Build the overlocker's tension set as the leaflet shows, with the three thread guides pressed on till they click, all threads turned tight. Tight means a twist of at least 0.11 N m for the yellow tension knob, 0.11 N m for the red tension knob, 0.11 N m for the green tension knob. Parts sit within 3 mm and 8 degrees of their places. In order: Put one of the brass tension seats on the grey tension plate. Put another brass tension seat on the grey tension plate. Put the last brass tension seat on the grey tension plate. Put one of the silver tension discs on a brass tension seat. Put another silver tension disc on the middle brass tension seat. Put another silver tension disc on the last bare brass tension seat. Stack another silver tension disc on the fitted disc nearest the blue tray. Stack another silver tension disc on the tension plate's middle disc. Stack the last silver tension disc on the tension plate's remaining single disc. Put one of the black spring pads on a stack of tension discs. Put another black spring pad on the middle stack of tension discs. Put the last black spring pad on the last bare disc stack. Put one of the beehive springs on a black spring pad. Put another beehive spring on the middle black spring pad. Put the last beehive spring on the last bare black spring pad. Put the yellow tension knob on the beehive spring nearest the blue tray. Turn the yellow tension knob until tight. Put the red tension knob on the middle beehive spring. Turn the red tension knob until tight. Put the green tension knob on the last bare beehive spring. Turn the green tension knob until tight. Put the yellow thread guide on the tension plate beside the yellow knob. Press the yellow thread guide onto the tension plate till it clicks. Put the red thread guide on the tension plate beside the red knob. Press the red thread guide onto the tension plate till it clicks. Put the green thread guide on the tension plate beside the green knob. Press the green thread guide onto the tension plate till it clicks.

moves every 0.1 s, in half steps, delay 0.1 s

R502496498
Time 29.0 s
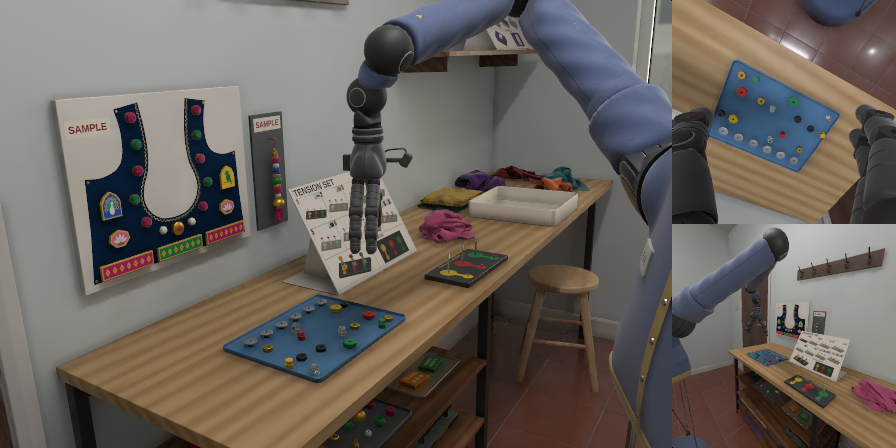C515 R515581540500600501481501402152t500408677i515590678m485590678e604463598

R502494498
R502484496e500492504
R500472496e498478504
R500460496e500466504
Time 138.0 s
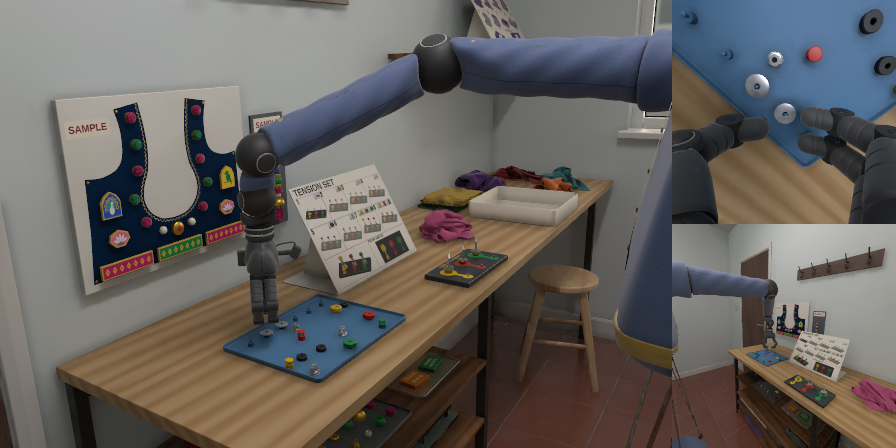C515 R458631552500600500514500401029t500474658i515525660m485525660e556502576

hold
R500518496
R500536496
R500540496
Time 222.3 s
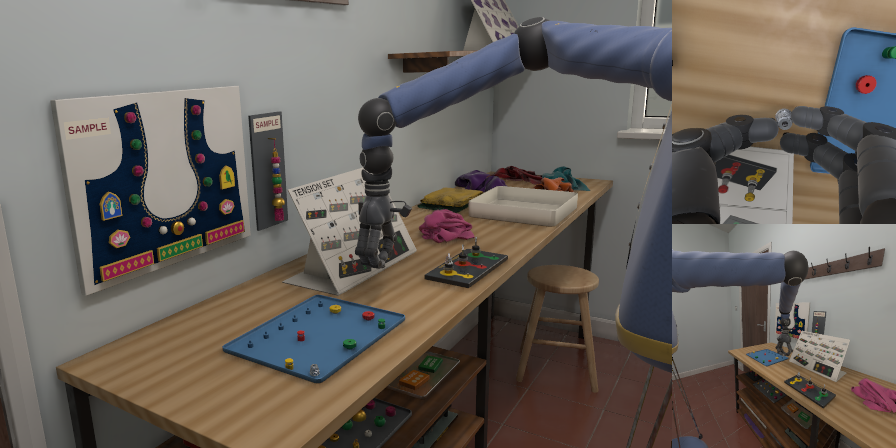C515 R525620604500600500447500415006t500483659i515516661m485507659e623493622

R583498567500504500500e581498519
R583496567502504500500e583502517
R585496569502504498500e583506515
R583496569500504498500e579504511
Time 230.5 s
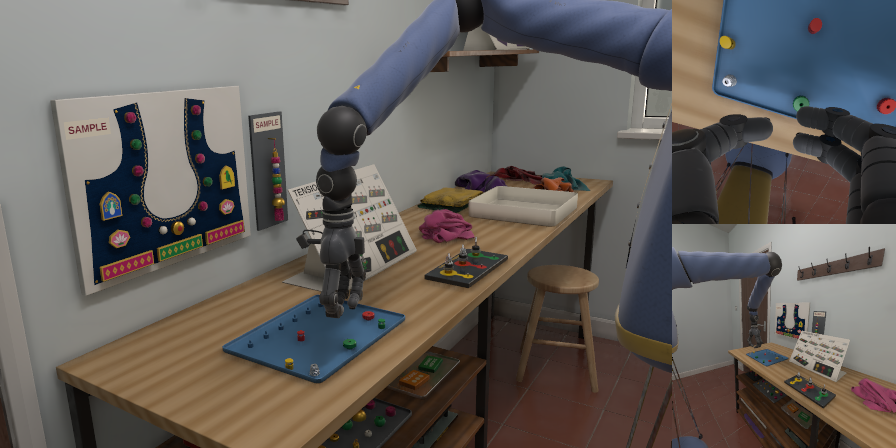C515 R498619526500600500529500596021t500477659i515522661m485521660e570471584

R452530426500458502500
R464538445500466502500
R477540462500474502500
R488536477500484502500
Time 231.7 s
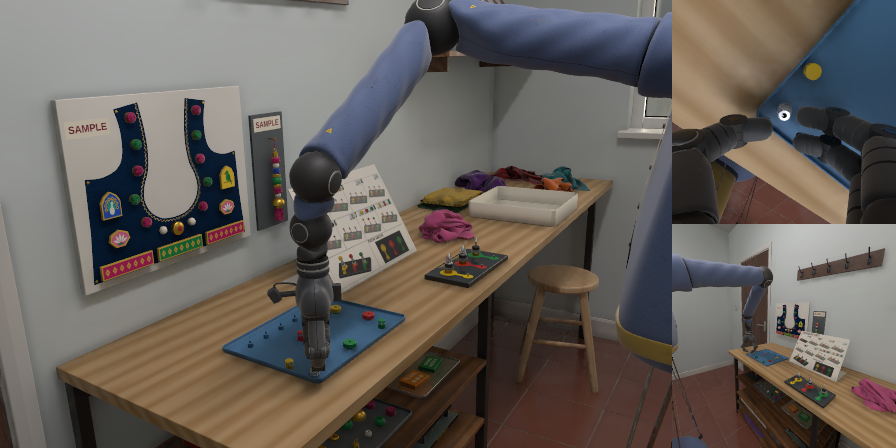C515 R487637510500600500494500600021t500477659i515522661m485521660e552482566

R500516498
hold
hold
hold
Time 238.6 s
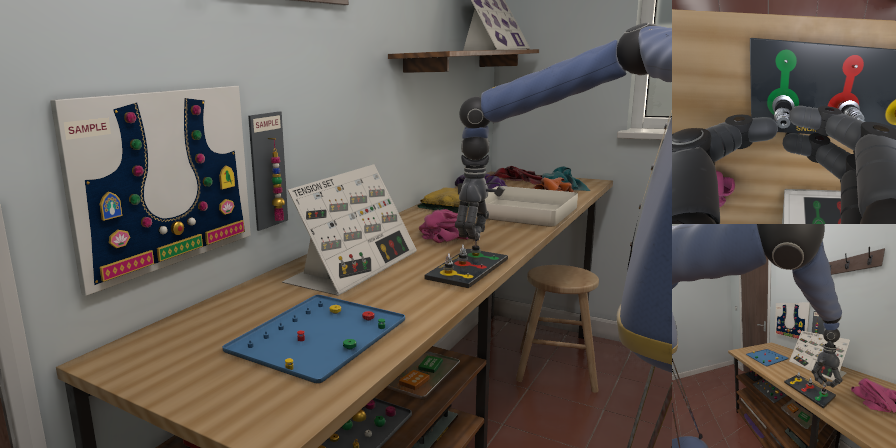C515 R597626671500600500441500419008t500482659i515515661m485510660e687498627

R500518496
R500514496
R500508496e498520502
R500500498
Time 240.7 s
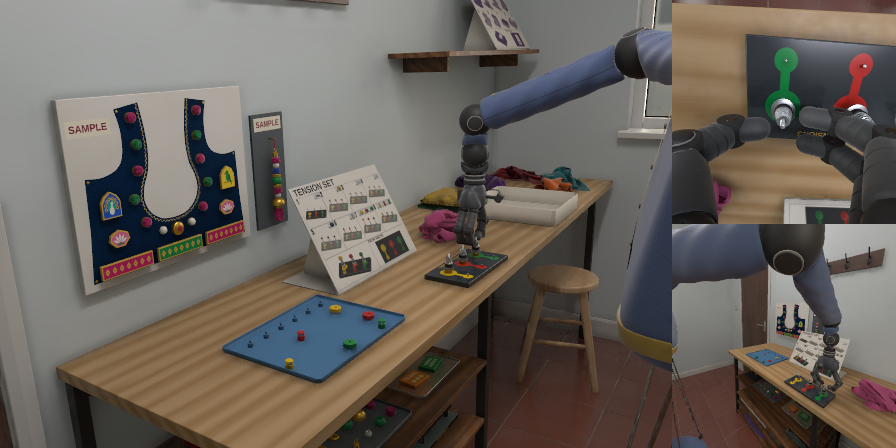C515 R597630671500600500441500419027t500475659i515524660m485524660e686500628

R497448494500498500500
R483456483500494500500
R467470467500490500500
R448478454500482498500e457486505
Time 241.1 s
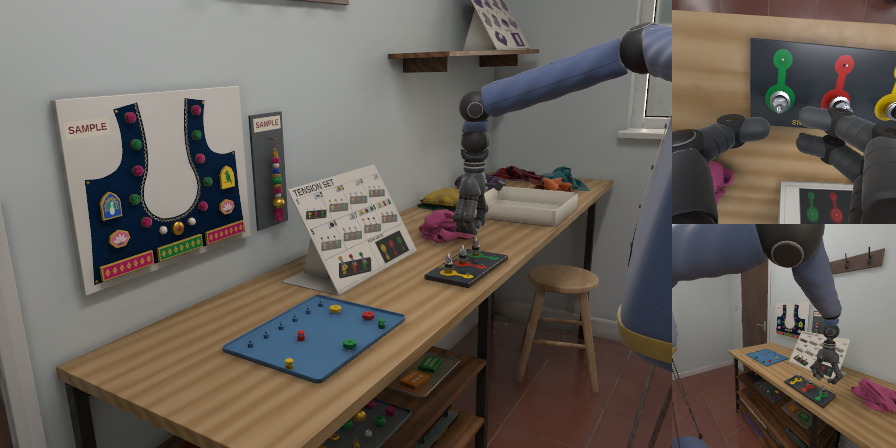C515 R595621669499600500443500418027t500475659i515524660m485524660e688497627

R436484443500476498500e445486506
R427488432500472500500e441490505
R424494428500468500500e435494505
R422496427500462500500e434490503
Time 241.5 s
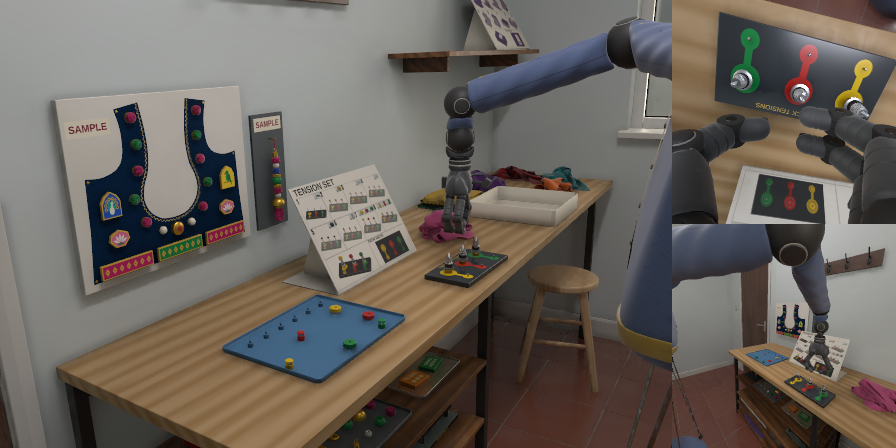C515 R582618658500600500457500410027t500475659i515524660m485524660e678493628

R420496427498458500500
R420496427498458502500
R420496427500456502500
R422496427500454500500e418488493
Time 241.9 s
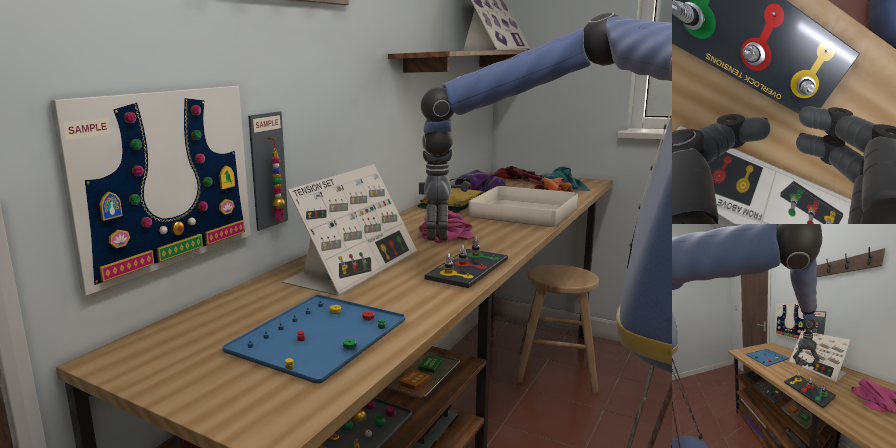C515 R564617642500600500487500401027t500475659i515524660m485524660e663491628

R422496427500454500500e416486491
R420496427500452502500e419492489
R420496427500452502500e419496487
R422496427500452500500e415496483
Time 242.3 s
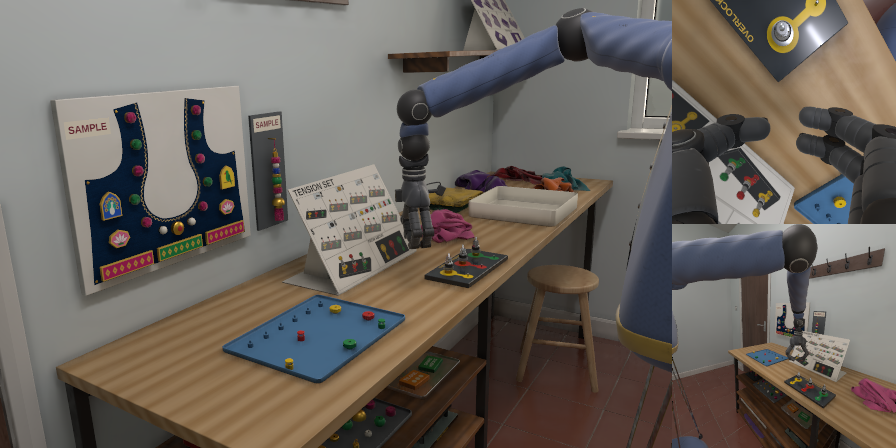C515 R546617627500600500523500403027t500475659i515524660m485524660e645488626

R422496427498452500500e413494479
R422498427498454500500e412492475
R422496427500456502500
R422498427500456502500
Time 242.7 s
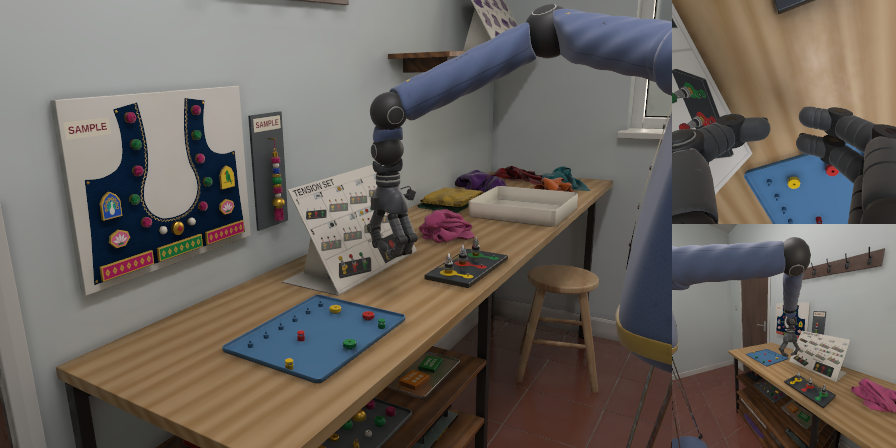C515 R528617611501600500556499417027t500475659i515524660m485524660e626485621

R422502427500458500500
R422508427500460500500
R422512427500464502500e411508459
R427522434500468502500e419512459
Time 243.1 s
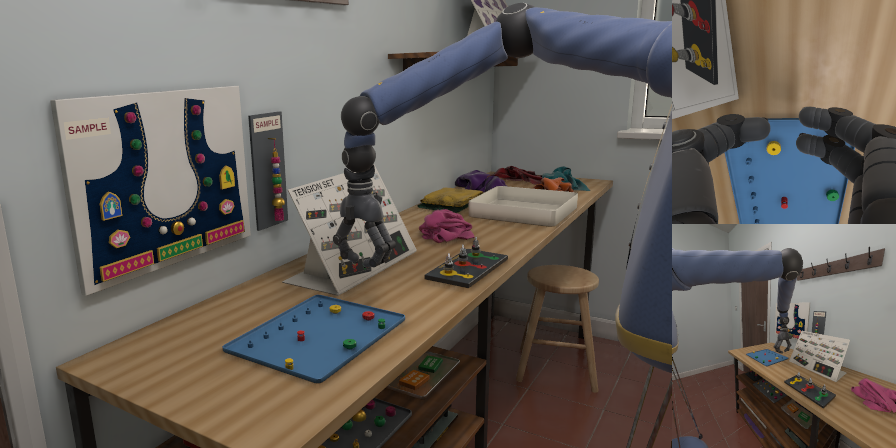C515 R511619596501600500580499440027t500475659i515524660m485524660e606485614

R437532441500472502500e427520462
R453540456500480502500e442532471
R470542471500486502500
R485536485500490502500
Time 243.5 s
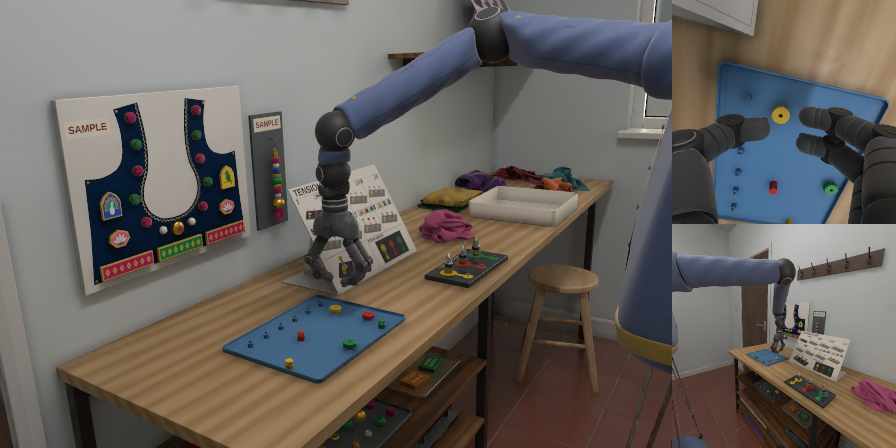C515 R497626583501600500591499458027t500475659i515524660m485524660e590488605

R495526492
R500512496
hold
hold
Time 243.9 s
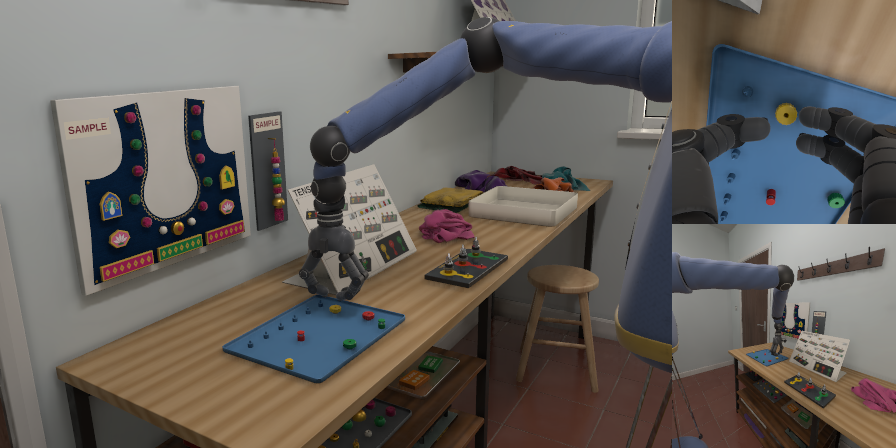C515 R495632581500600499592500462027t500475659i515524660m485524660e587492604

hold
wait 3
R502498498
hold
hold
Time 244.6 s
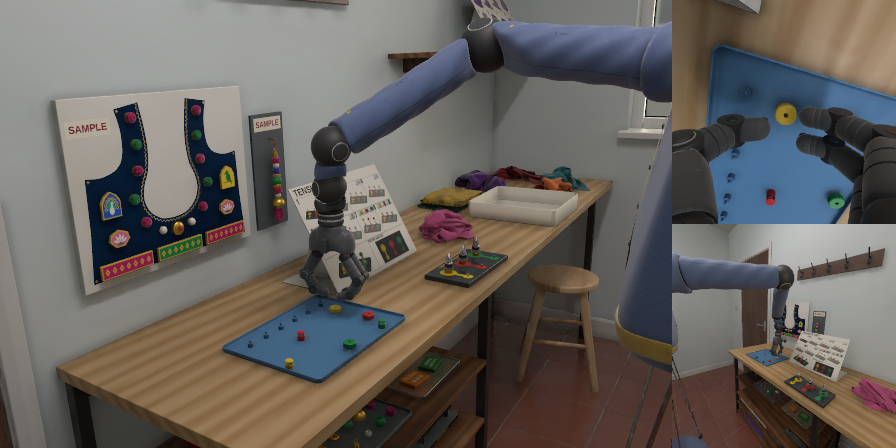C515 R495632581500600500592500462027t500475659i515524660m485524660e587492604

R500496498
hold
R500508498502498500500
R500528498
R500538498
R500536498
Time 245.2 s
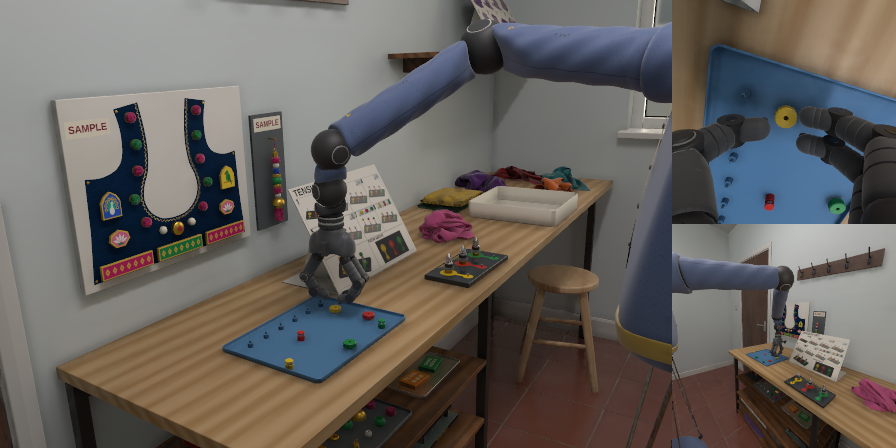C515 R495634582500600500593500462027t500475659i515524660m485524660e586494604

R500524498
hold
hold
hold
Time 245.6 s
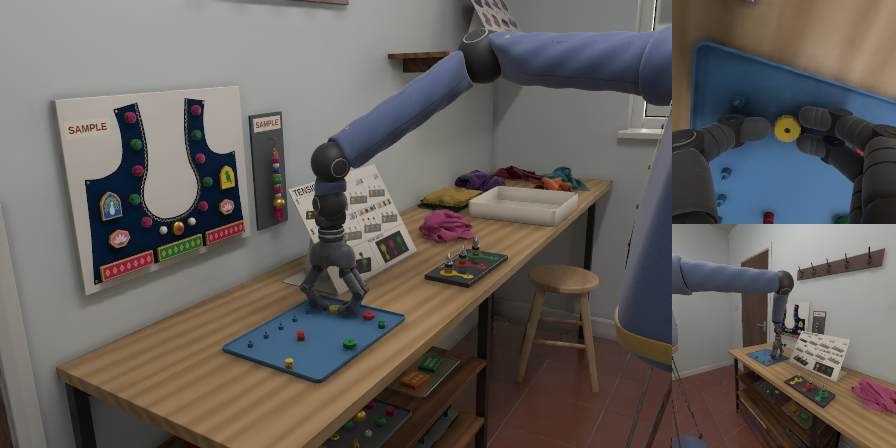C515 R495641582500600500593500462027t500475659i515524660m485524660e585498603

hold
Rt500504500i500496500m500496501
Rt500505500i500495500
Ri500495500m500495500
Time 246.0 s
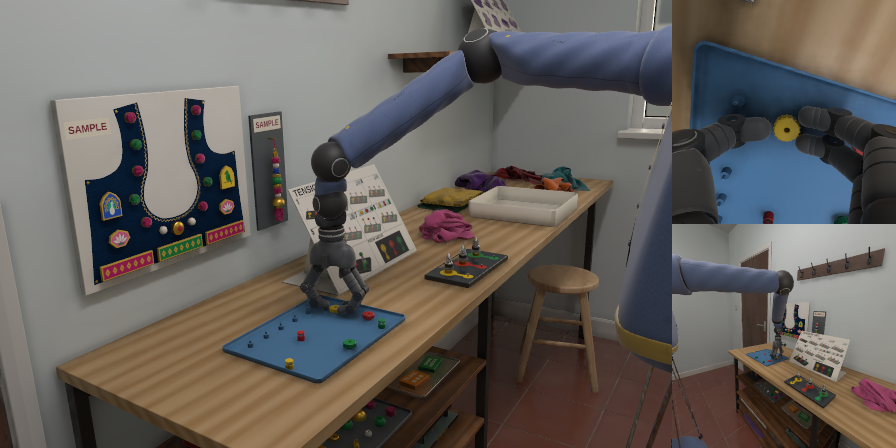C515 R495641582500600500593500462025t500475659i515523660m485523660e585498603

Rt500503500i500495500m500495500
Rt500498500i500495500m500499500
Rt500499499i500499499m500499499
Rt500502498m500498498
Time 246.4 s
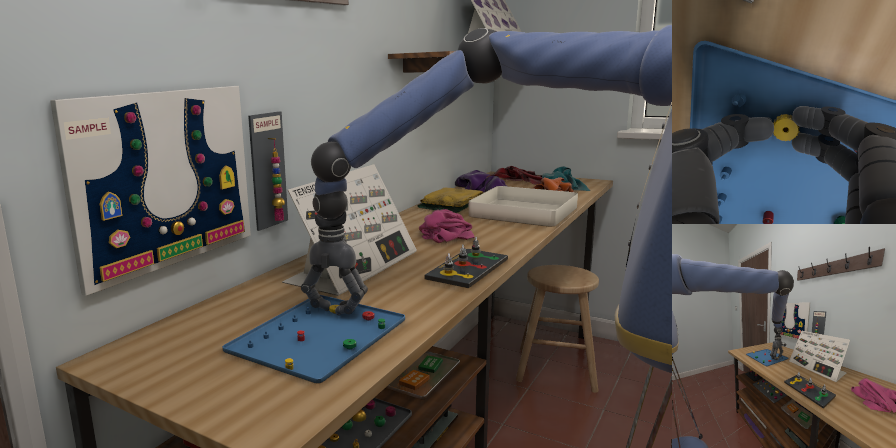C515 R495641582500600500593500462018t500478659i515518661m485520661e585498603

Rt500504498i500500499
R500496496t500503499
R500486496i500498499
R500474498
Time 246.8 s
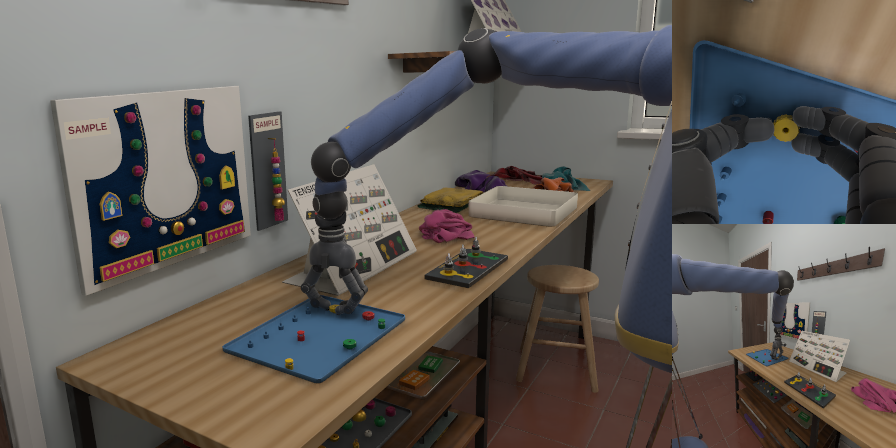C515 R495641582500600500593500462017t500479658i515518660m485519660e585498603

R502460498500498500500t500503499i500497499m500497499
R504450500500494500500e504468498
R515438509500484500500
R533434519500476498500
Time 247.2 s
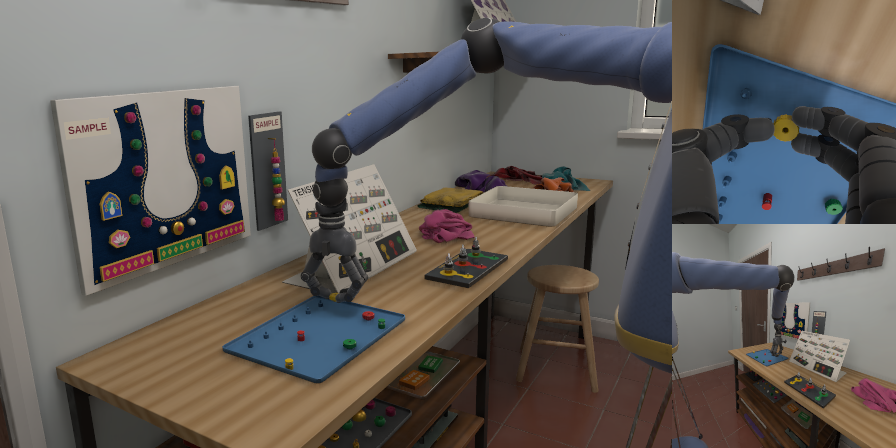C515 R496632582500600500594500466017t500479658i515517660m485519660e587493604

R553442534500468498500
R570456546500460500500e569476536
R582472555498454500500t500504498m500497499e585496545
R586484557498448498500i500497499m500496499e581492539
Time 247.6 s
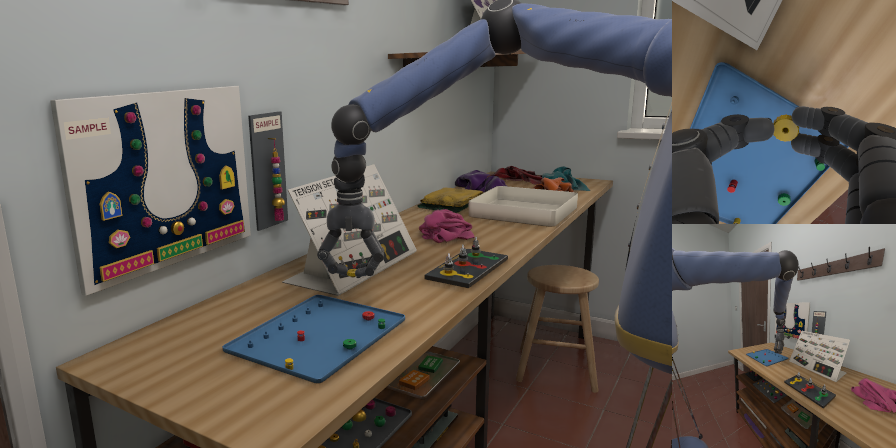C515 R508621591499600501600501492017t500479658i515517660m485519660e600483610

R586492555500444498500t500505498e581502537
R586494555500442500500e587512537
R588498557500442500500e588512533
R588498557500442498500e590518531
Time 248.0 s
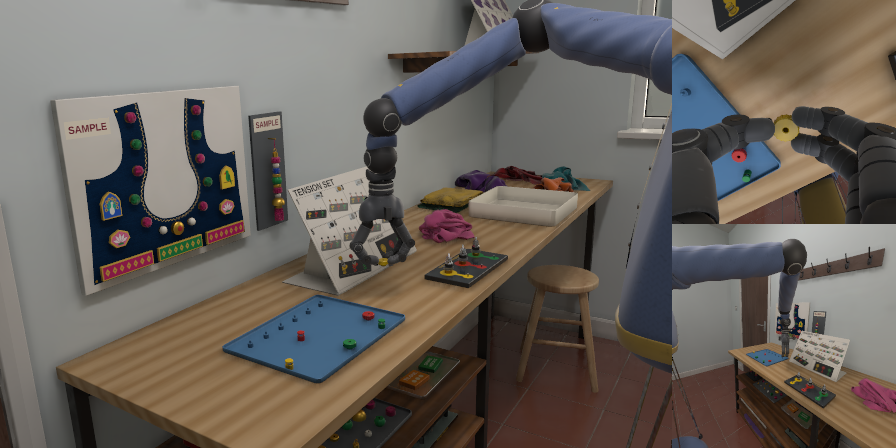C515 R527620604499600500594501535016t500479658i515517660m485519660e620482619

R588498555500442498500e592524530
R588498557500444500500e598534528
R586496557500446500500e591522519
R586498555500448498500
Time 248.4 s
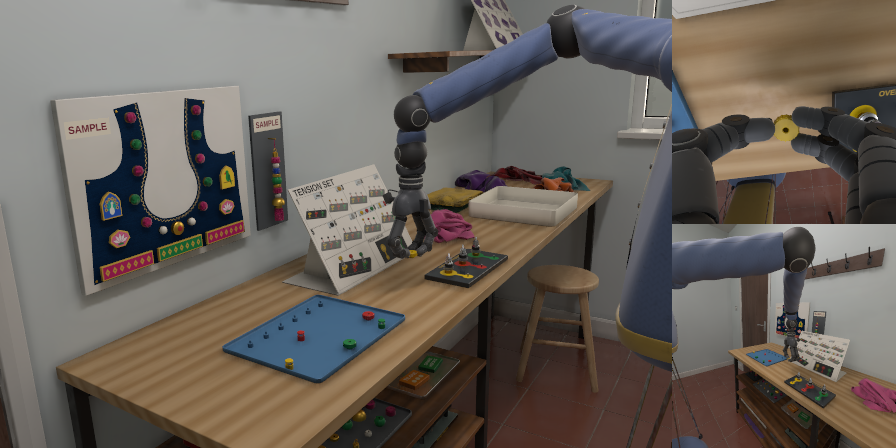C515 R547620617499600500570501571016t500479658i515517660m485519660e642486625

R582496553500456498500
R576496548500462500500e578516508
R565498541502472500500e572530508
R553502534502480498500e552524504
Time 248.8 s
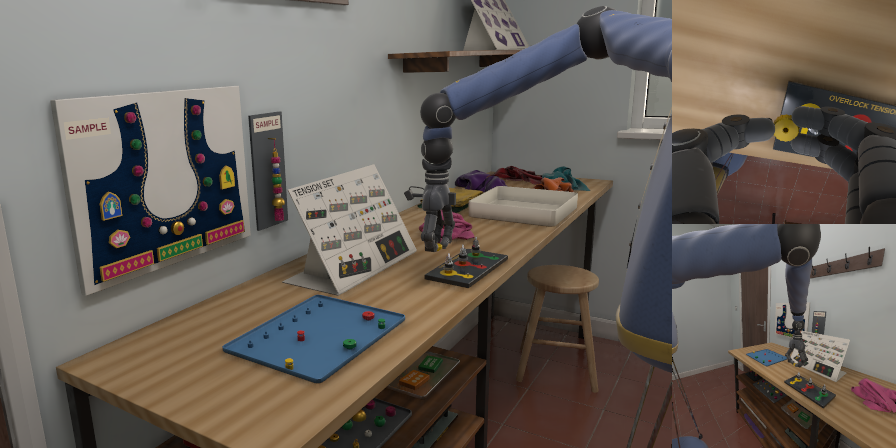C515 R562620628500600499546501589016t500479658i515517660m485519660e661487627

R536504523500488498500
R521504512500494500500t500504499
R510502503t500503499m500497499
hold
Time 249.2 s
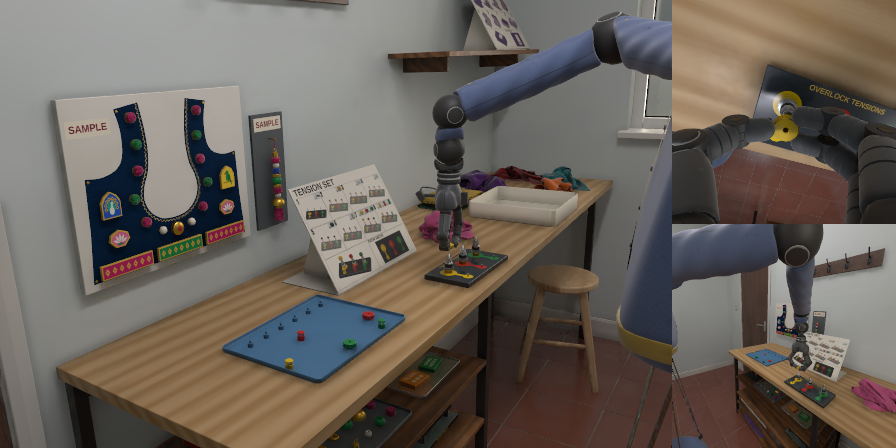C515 R572622634500600500537500593016t500479658i515517660m485519660e670491628

R500496498i500498499
hold
R500498498
R500504498
R500508500
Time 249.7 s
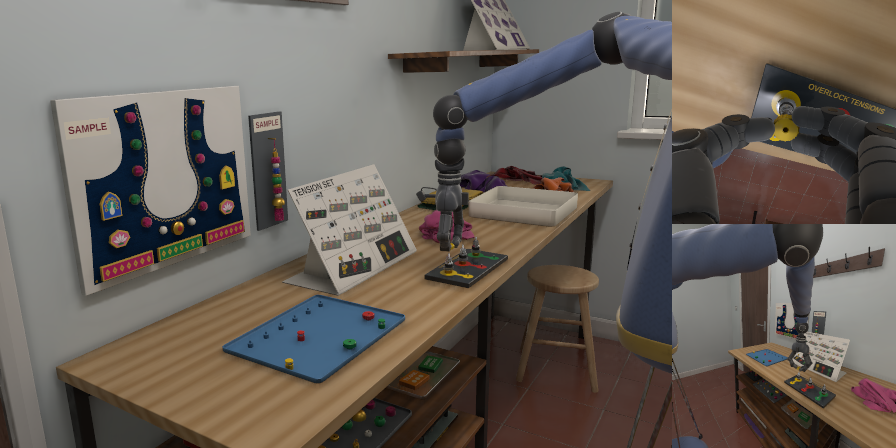C515 R572622634500600500537500593016t500479659i515517660m485519660e670491628

R498508500
R498506498
R500506496
R502506496
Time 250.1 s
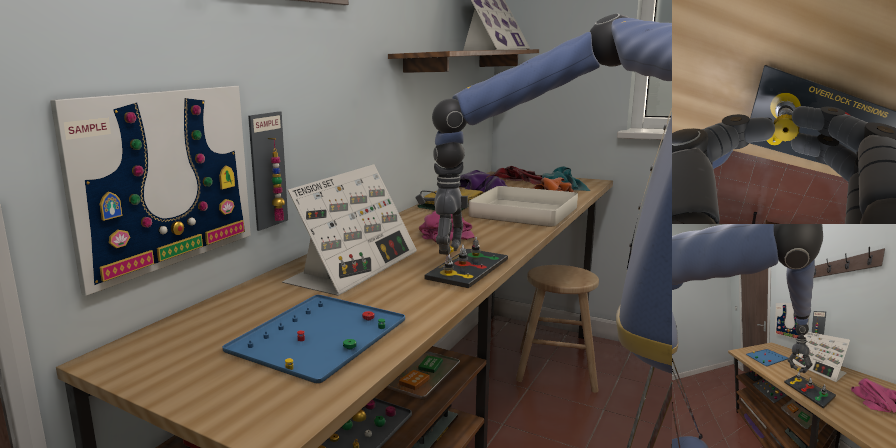C515 R571625635500600500537500593016t500479659i515517660m485519660e669492628

R502508498
R500508498
R500504498
hold
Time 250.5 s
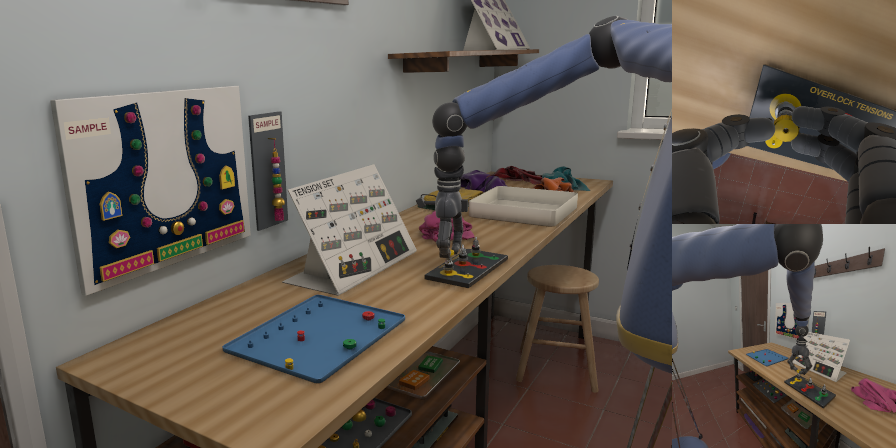C515 R572627635500600500537500593016t500479658i515517660m485519660e669493628

Rt500504498m500496498
Ri500497499
R500498498500506500500m500495498
R498498498500540500500
R498498498502578498500e498512502
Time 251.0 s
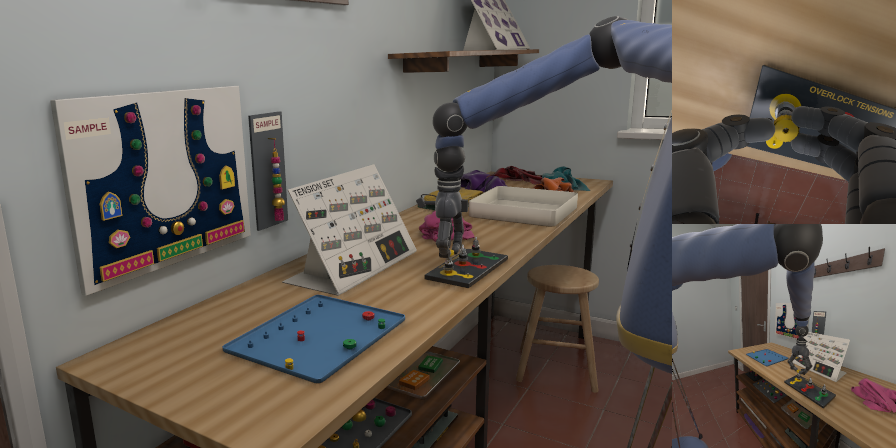C515 R572627635500600500542500591016t500479658i515517659m485519660e669493628

R498498498502596498500
R496498498500598500500
R498498500500598502500
R498498500500598500500e502518502
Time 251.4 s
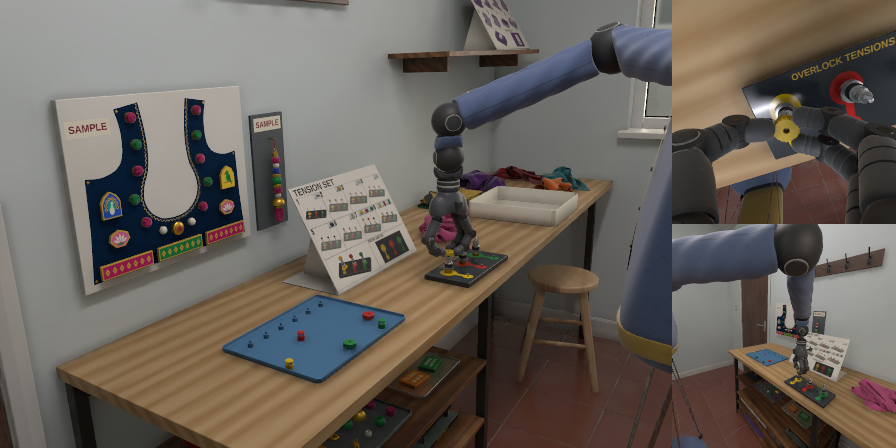C515 R571627635500600500591500542016t500480658i515517660m485519660e670497629

R498498500500598500500
R498498500502600500500
R500498500502600500500e504518500
R498498500500598500500
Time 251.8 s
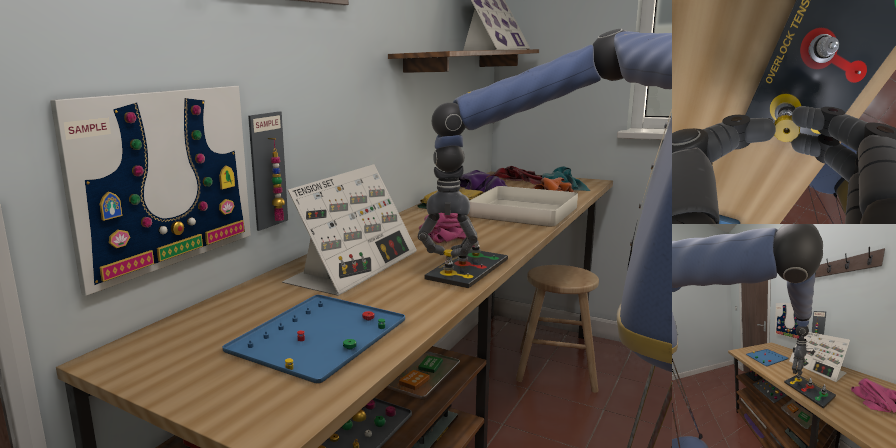C515 R572627636500600500595500469016t500480658i515517660m485519660e671500629

R498498500500596500500
R500498500500594500500e500514502
R500498498500594500500
R500498498500594500500
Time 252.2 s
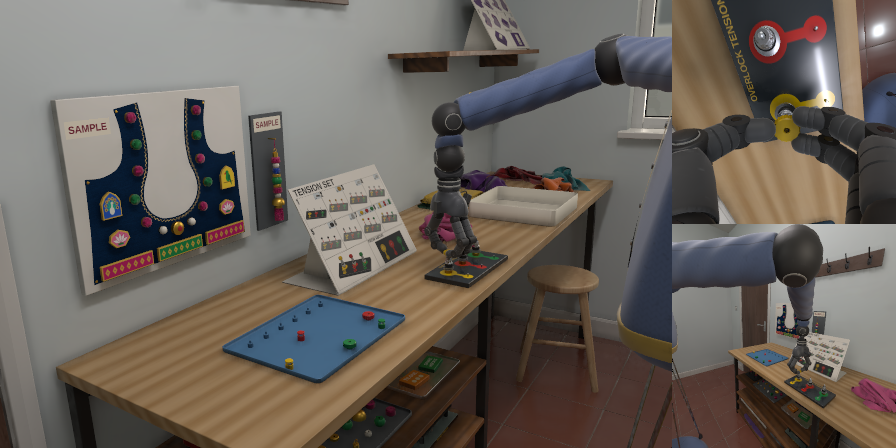C515 R572626636500600500550500414016t500480658i515518660m485519660e672503629

R500498498500594500500t500503499e506514500
R500498498500596500500i500496499
R500498498500594500500
R500498498500594500500
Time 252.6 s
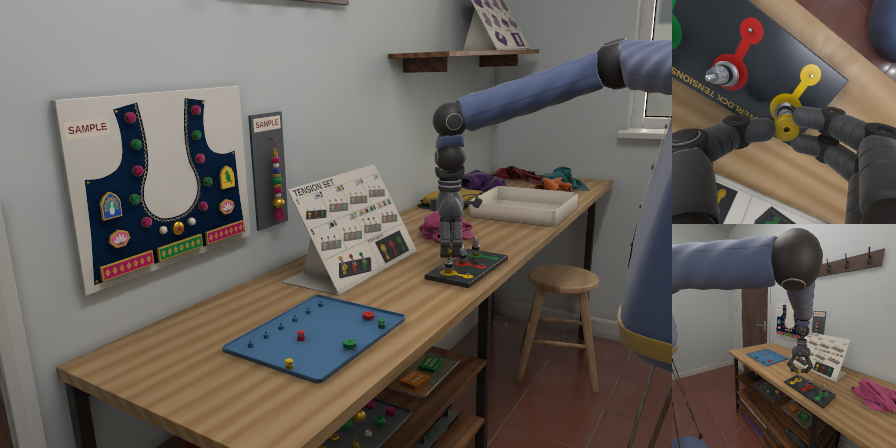C515 R572627636500600500481500402015t500480658i515517660m485519660e674506629

R500498498500594498500e500512502
R500498496500596498500
R500498496500596500500
R500498496500594500500e504514500
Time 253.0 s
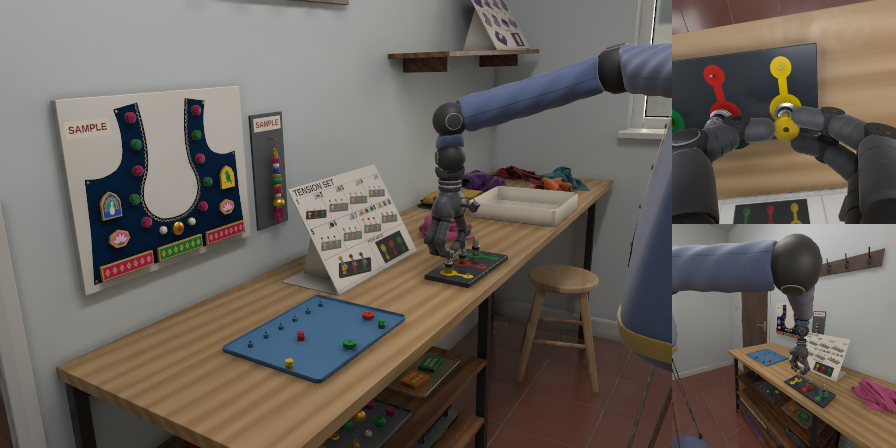C515 R573627635500600500421500438015t500480658i515517660m485518660e674509629

R500498496500594500500
R500498496502594500500e500510502
R500498496500594500500
R500498496500594500500
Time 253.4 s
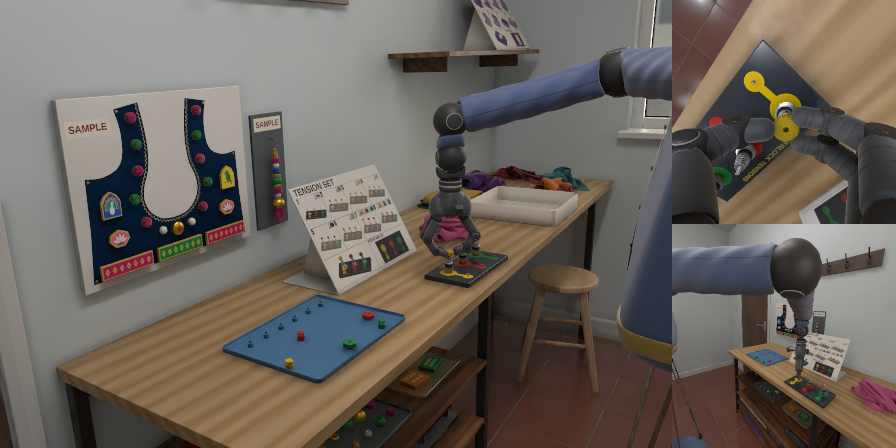C515 R573627635500600500400500505015t500480658i515517660m485518660e675511629

R500498496500594500500
R500498496500594500500e500508500
R500498496500594500500
R500498494502594500500
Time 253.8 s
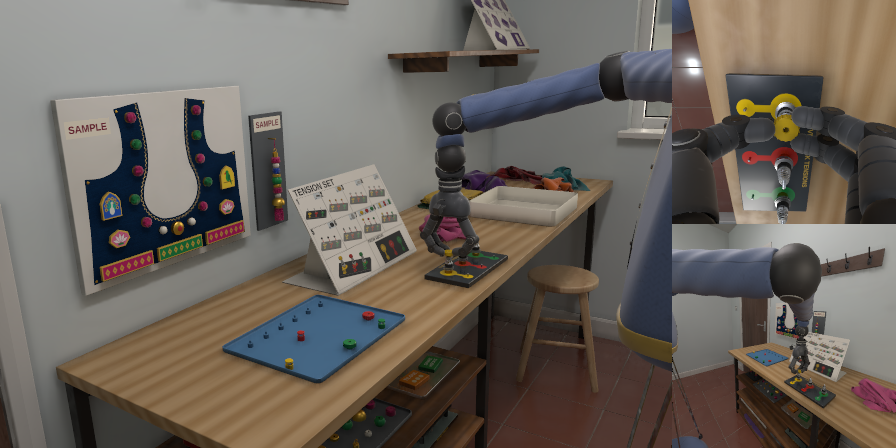C515 R573627635500600500422500563015t500480658i515517660m485518660e676513629

R500498496502582500500
R500498496500546500500
hold
hold
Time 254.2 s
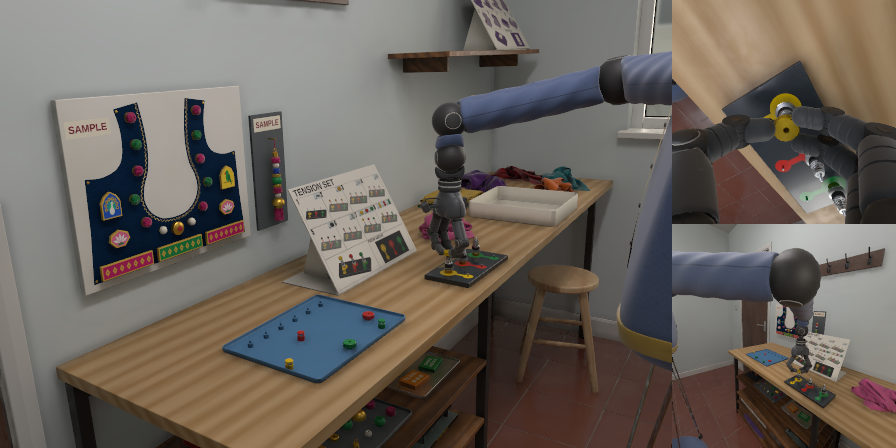C515 R572627635500600500468500595015t500480658i515517660m485518660e676515629

hold
Rt500501500i500499500m500498499
Rt500499500i500501500m500501500
Rt500498500i500502500m500502500
R502498496500500500500t500497500i500503500m500503500
Rt500496500i500504500m500504500
hold
Ri500503500
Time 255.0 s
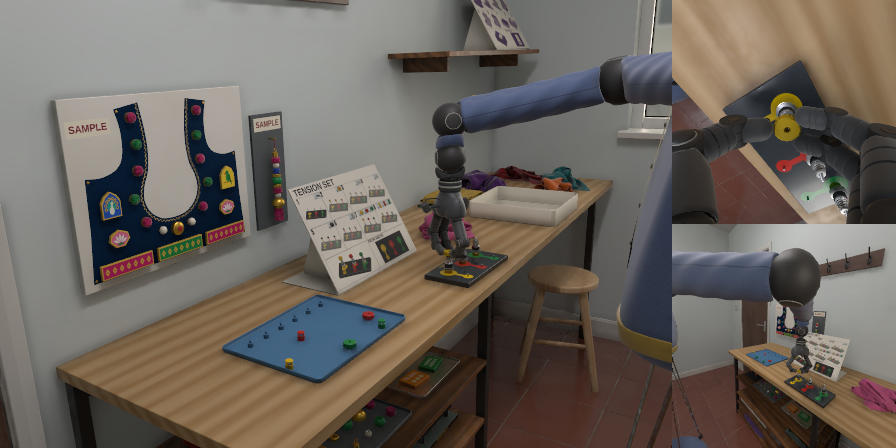C515 R573627634500600500468500595022t500476658i515521660m485522660e676516629

Ri500501500
Ri500502500
R500496498500498500500
R500496498500472500500t500500501e494494502
R500496498500434500500
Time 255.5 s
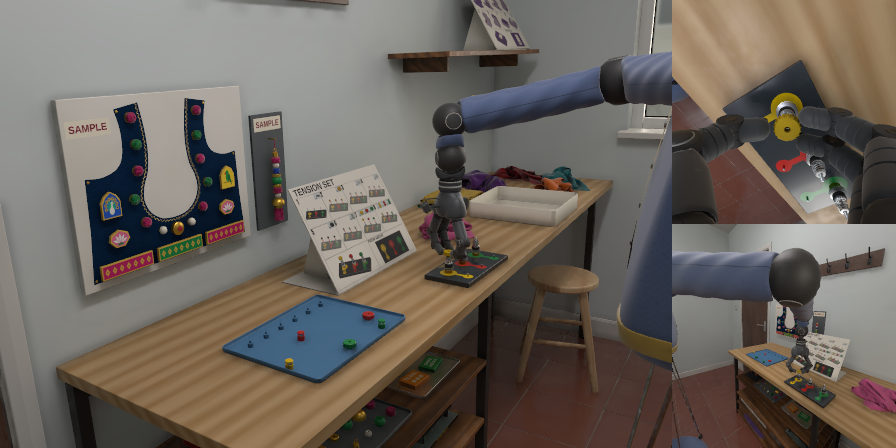C515 R573627634500600500465500594027t500475658i515524660m485524660e676516629

R502496498500412500500
R504498498500406500500e500492500
R502496500500406500500
R500494500500406500500
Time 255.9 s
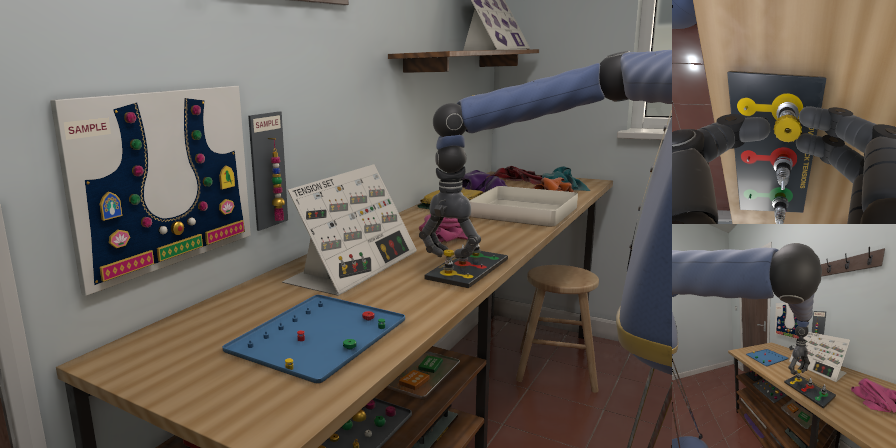C515 R573627635500600500415500552027t500475659i515524660m485524660e676513629

R500496500500406500500e494490502
R500496500500408500500
R500496500500408500500
R500498498500406500500e496490502
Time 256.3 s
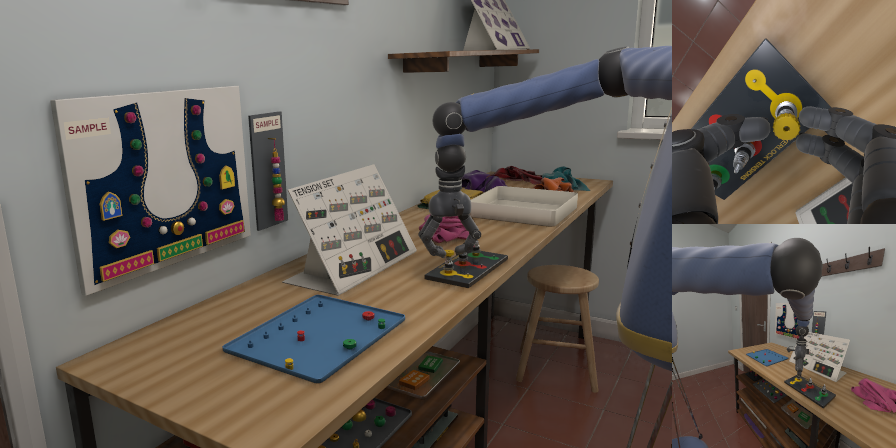C515 R573627635500600500401500484027t500475659i515524660m485524660e675511629

R498496500500406500500
R498496500500406500500
R498496498500406500500
R500496498500408500500e494492500
